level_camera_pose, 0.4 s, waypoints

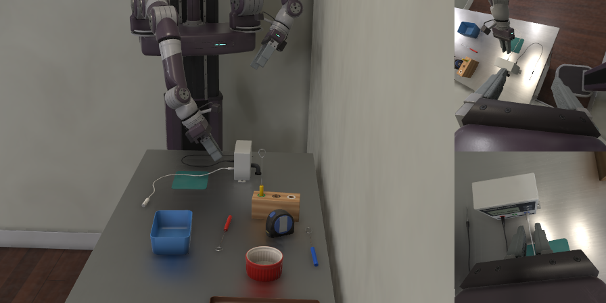R -35 739 1863, 55 83 -10, -7 -8 -99, 21. L 104 501 2111, -54 77 -34, -16 31 94, 94. Base. Camera 817, 0 36 93, 100 0 0
R491685716555583490493492401021 L526625778446577466484531594094 B500500500

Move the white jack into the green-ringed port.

R500692716515596475493476403021 L526625778446577465484531594094
